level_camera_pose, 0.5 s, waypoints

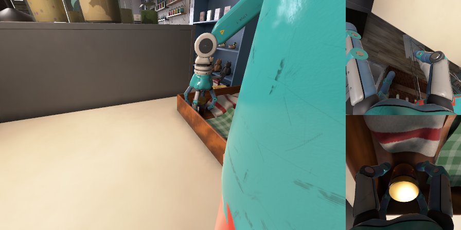R 104 250 483, 0 100 0, -42 0 -91, 70, tips 0 -42 123, 41 0 123, 0 42 123, -41 0 123. L -338 67 -124, 1 100 1, -10 -1 100, 58, tips 0 35 123, 97 0 108, 0 -36 123, -96 0 108. Base. Head -59 31. Camera 294, 0 52 85, 100 0 0
R526563371500600500458500409070t500500500i500500500m500500500r500500500 L415517219501600501490499600058t500500500i500500500m500500500r500500500 B500500500 E500500

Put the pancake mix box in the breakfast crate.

R526544371500600500458500409071 Li499500500r501500500
